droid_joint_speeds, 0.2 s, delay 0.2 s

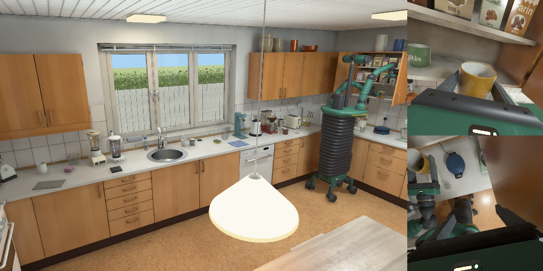R joints 24 5 4 62 0 113 -20, 378 -315 737, 0 0 -100, 0 -100 0, 110. L joints 7 48 73 111 39 -75 115, 599 -139 583, 97 -18 -14, -18 -98 0, 78. Torso joints 900. Base. Camera -3327 -2196 1161, 45 84 -30, 88 -47 -1

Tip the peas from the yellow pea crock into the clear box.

[-0.01, 0.02, 0.00, -0.02, 0.00, 0.00, 0.01, 0.00, 0.00, 0.01, -0.01, -0.01, 0.00, 0.01, 0.00, 0.40, 0.000, -0.180, 0.011, 0.14]
